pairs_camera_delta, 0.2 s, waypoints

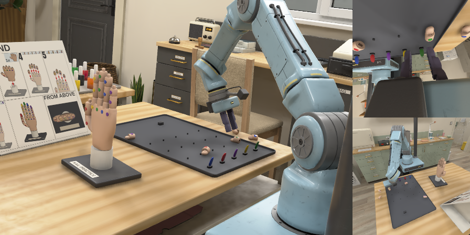R 161 31 1455, 30 95 0, 55 -17 82, 29. Base. Camera 466, 10 -96 -27

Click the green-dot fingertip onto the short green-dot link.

position x=+15 y=+8 z=+19 rotation rx=+0.2 ry=-0.5 rz=-0.3 | base forward=+0 left=+0 turn_left=+0.0
